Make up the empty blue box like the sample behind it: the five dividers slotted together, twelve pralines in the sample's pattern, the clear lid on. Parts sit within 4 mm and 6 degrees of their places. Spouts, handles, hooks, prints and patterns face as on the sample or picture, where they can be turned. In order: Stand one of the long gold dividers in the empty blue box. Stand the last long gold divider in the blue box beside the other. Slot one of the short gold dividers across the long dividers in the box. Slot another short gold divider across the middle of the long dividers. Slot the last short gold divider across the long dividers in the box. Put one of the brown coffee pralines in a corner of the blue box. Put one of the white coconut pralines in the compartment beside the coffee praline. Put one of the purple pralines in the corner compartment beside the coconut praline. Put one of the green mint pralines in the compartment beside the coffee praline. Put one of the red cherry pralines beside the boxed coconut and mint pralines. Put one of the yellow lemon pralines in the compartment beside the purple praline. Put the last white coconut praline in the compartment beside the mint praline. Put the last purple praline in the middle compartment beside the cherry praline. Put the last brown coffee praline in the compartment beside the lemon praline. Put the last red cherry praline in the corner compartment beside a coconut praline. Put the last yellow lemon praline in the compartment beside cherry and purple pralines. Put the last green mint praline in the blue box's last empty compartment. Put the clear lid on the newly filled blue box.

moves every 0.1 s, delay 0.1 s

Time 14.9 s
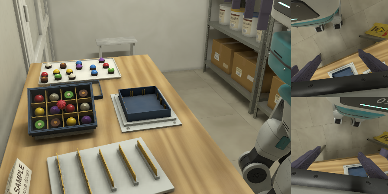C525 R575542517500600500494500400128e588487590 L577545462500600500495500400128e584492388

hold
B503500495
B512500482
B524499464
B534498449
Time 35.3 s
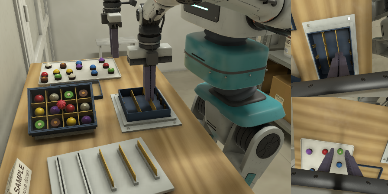C525 R471597547500600500523500403037e501530616 L505609469500600499597500523001e522511403

L500503500
hold
hold
L500501500500500500527
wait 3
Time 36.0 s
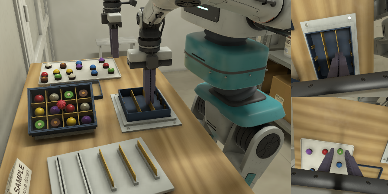C525 R471597547500600500523500403037e501530616 L505610469500600500597500523001e522511404

hold
hold
L499493499
L499480499
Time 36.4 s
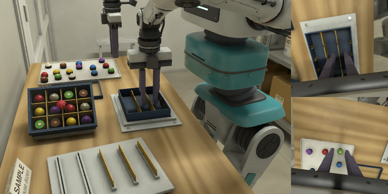C525 R471597547500600500523500403037e501530616 L505610469500600500597500523028e523511403

L497474492
L494477479500499500500
L490484466500498500500
L486490455500497500500
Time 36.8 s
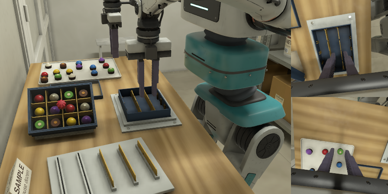C525 R471597547500600500523500403037e501530616 L503600463500600500597500524028e529507395

L484495450500497500500
L483498448500497500500e525504473
L483500448499497500500e523503478
L483500448499497500500
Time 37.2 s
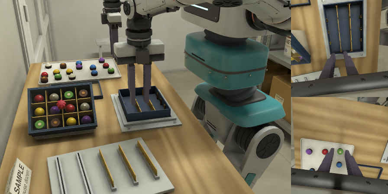C525 R471597547500600500523500403037e501530616 L495598441500600500596500529028e540509383

L483500448499497500500
L483500448500497500500
L483500448500497500500
L483501449499497500500
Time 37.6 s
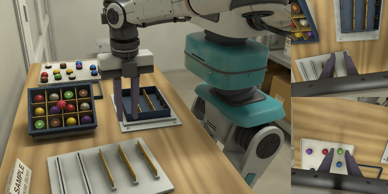C525 R471597547500600500523500403037e501530616 L488598418500600501594500533028e548513376

L483502449499498500500
L484504449499498500500e504506496
L486508456499497501500e501505498
L490512470
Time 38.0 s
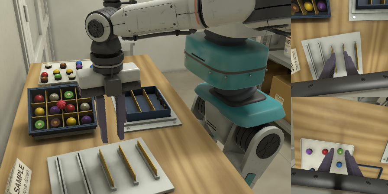C525 R471597547500600500523500403037e501530616 L481600396501600500593499536028e550516373

L494511484
L498506494
L499501499500499500500
hold
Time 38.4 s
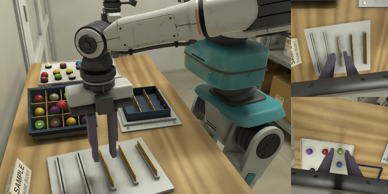C525 R471597547500600500523500403037e501530616 L479603389500600500593500538028e550518373

L500500500500500500500
hold
L500504500
L501511500500501500500
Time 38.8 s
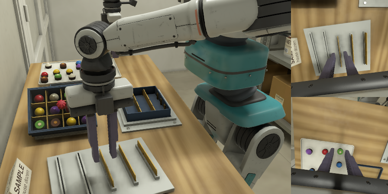C525 R471597547500600500523500403037e501530616 L479603389500600500593500538028e550518373

L501516500500502500500
L500516500
L500512500
hold
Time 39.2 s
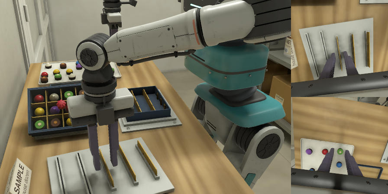C525 R471597547500600500523500403037e501530616 L479610389500600500593500536028e549521373

hold
hold
L500500500500501500472
hold
L500500500500500500500
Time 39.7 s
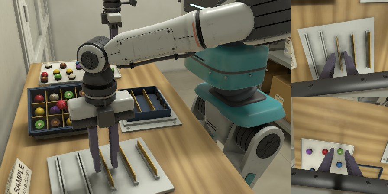C525 R471597547500600500523500403037e501530616 L479611389500600500594500535028e549521373

hold
hold
hold
hold
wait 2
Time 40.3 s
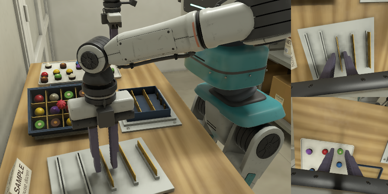C525 R471597547500600500523500403037e501530616 L479611389500600500593500536005e549521373

hold
L500494501500501500500
L500483502500504500500
L502476506500509500500
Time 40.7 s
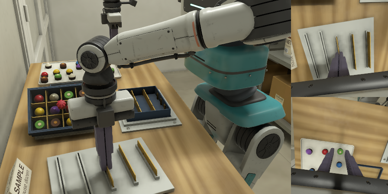C525 R471597547500600500523500403037e501530616 L479609390500600500594500535001e549520373

L505476513500514500500
L507481519500518500500
L508487524500519500500
L508491526500519499500
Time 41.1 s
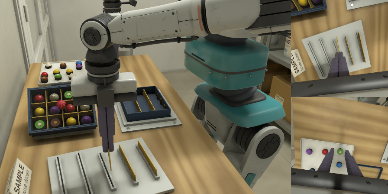C525 R471597547500600500523500403037e501530616 L481599396499600500599501513001e551516373

L509494527500519499500e497491504
L509496527500518500500e498493503
L509497527500518500500e498497502
L509499527500518499500e495499503
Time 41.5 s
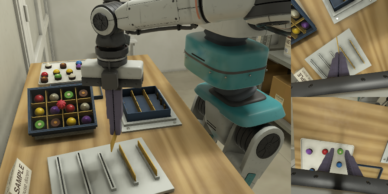C525 R471597547500600500523500403037e501530616 L485597408500600499599500484001e550514374

L509499528500519499500e494497504
L510500528501519500500e494497505
L509500528501518500500
L509500528500518500500
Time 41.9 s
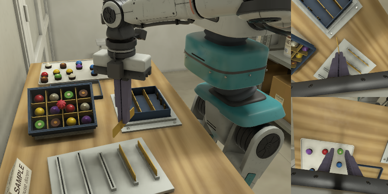C525 R471597547500600500523500403037e501530616 L489597420500600500590500457001e547513376

L509500528500518500500
L509500527501518499500
L509500527501519499500
L509500528500519500500
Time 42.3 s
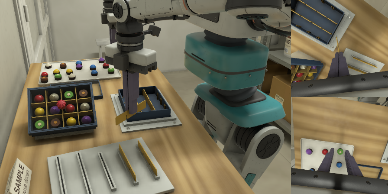C525 R471597547500600500523500403037e501530616 L493596431500600500577500437001e544512379

L509501528500518500500
L510501528501518500500
L509501527501518500500
L509502527500518500500e486497514
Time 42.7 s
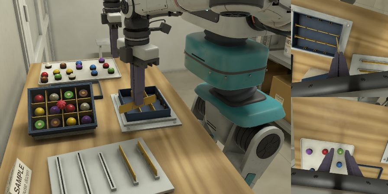C525 R471597547500600500523500403037e501530616 L498597444500600500553500415001e537512384

L509503528500519500500e485496516
L508506525500517500500e486500514
L506510519501514500500
L504510512501510500500
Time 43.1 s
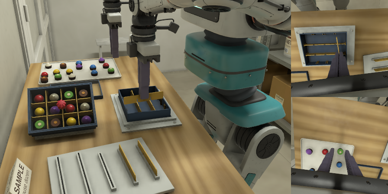C525 R471597547500600500523500403037e501530616 L501599456500600500529500404001e531512390

L502506505
L501501501500501500500
hold
hold
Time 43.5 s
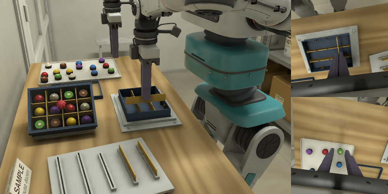C525 R471597547500600500523500403037e501530616 L502601458500600500523500403001e530513391

L499503500
L500506500
L500507500
L500507500
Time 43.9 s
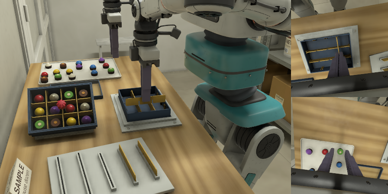C525 R471597547500600500523500403037e501530616 L502603458500600500523500403001e530514391

hold
hold
hold
L500507500
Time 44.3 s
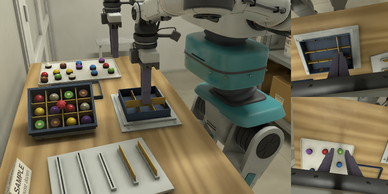C525 R471597547500600500523500403037e501530616 L502604458500600500523500403001e530515391

L500513500
L500515500
L500514500
L500510500
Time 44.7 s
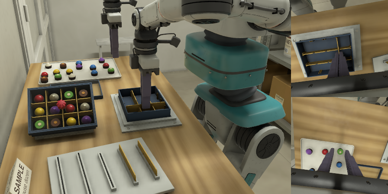C525 R471597547500600500523500403037e501530616 L502610458500600500523500403001e528518392

hold
hold
L500502500500500500527
hold
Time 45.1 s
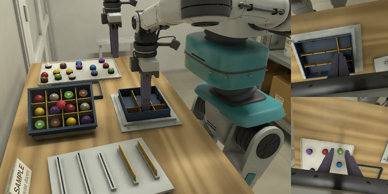C525 R471597547500600500523500403037e501530616 L502610458500600500523500403001e528518392

hold
hold
hold
hold
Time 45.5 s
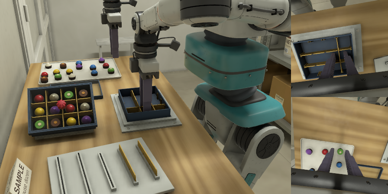C525 R471597547500600500523500403037e501530616 L502611458500600500523500403028e528518392

L500493500
L500481499
L499476495499495500500
L498479489500488500500
